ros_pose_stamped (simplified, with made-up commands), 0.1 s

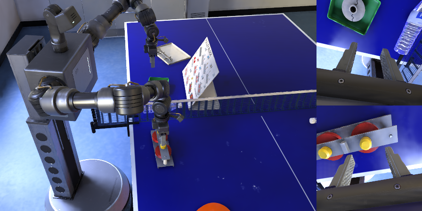R 522 -129 133, 0 0 -100, 28 -96 0, 59. L 400 380 232, 0 0 -100, 26 -96 0, 44. Camera 657 -1144 1160, -11 77 -63, 99 14 -1
right_pose: {position: {x: 0.5224, y: -0.1286, z: 0.1334}, orientation: {x: -0.990, y: -0.140, z: -0.001, w: 0.001}}
right_gripper: {position: 0.0586}
left_pose: {position: {x: 0.3998, y: 0.3805, z: 0.2320}, orientation: {x: -0.991, y: -0.134, z: 0.001, w: 0.000}}
left_gripper: {position: 0.0445}

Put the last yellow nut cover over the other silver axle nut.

right_pose: {position: {x: 0.5041, y: -0.1570, z: 0.1673}, orientation: {x: -0.990, y: -0.140, z: 0.001, w: 0.001}}
right_gripper: {position: 0.0800}
left_pose: {position: {x: 0.3993, y: 0.3802, z: 0.2323}, orientation: {x: -0.991, y: -0.134, z: 0.000, w: 0.000}}
